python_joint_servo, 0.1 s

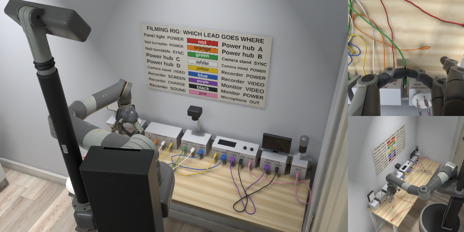R joints -68 92 -81 93 -59 -99 112, 598 210 126, -3 -2 -100, 29 96 -3, 0, tips 0 -13 158, 30 95 176, 0 8 161, -30 107 171. Torso joints 862. Base. Camera -809 -318 1312, 79 17 -59, 16 -99 -6
arm.servo_j([-1.193, 1.610, -1.409, 1.626, -1.026, -1.720, 1.953])
arm.gripper.move(0.000)
arm.move_thumb(0.000, -0.013, 0.158)
arm.move_index(0.030, 0.095, 0.176)
arm.move_middle(0.000, 0.008, 0.161)
arm.move_ring(-0.030, 0.107, 0.171)
torso.move(0.862)
base.move(0.000, 0.000, 0.000)

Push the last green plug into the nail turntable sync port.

arm.servo_j([-1.145, 1.663, -1.389, 1.492, -1.001, -1.680, 1.925])
arm.move_thumb(0.000, -0.004, 0.152)
arm.move_middle(0.000, -0.007, 0.151)
arm.move_ring(-0.030, 0.108, 0.170)
torso.move(0.860)
